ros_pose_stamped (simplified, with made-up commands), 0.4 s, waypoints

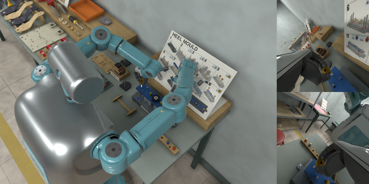R 510 -122 146, -1 0 -100, -99 -16 1, 22, tips 15 27 124, 24 64 126, 6 64 125. L 510 114 147, 0 2 -100, -11 -99 -2, 21, tips 15 -29 124, 24 -65 125, 6 -64 125. Base. Camera -103 -566 1176, 41 48 -78, 75 -66 -1
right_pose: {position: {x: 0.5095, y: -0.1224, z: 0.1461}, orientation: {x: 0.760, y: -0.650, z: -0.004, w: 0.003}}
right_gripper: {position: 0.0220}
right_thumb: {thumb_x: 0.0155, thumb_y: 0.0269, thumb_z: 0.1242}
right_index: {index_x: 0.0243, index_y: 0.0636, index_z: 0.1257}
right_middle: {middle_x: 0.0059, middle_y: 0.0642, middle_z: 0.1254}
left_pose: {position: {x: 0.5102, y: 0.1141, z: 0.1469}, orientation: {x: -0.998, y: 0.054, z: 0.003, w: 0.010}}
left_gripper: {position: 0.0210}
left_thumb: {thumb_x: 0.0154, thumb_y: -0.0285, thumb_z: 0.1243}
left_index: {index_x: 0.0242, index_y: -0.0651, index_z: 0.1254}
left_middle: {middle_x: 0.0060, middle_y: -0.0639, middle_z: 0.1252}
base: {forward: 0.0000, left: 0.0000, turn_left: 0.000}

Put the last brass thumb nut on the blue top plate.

right_pose: {position: {x: 0.5088, y: -0.1218, z: 0.1322}, orientation: {x: 0.760, y: -0.650, z: -0.004, w: 0.003}}
right_gripper: {position: 0.0070}
right_thumb: {thumb_x: 0.0171, thumb_y: 0.0407, thumb_z: 0.1208}
right_index: {index_x: 0.0229, index_y: 0.0549, index_z: 0.1234}
right_middle: {middle_x: 0.0058, middle_y: 0.0591, middle_z: 0.1238}
left_pose: {position: {x: 0.5103, y: 0.1144, z: 0.1331}, orientation: {x: -0.998, y: 0.054, z: 0.003, w: 0.011}}
left_gripper: {position: 0.0062}
left_thumb: {thumb_x: 0.0171, thumb_y: -0.0424, thumb_z: 0.1204}
left_index: {index_x: 0.0231, index_y: -0.0559, index_z: 0.1230}
left_middle: {middle_x: 0.0058, middle_y: -0.0599, middle_z: 0.1235}
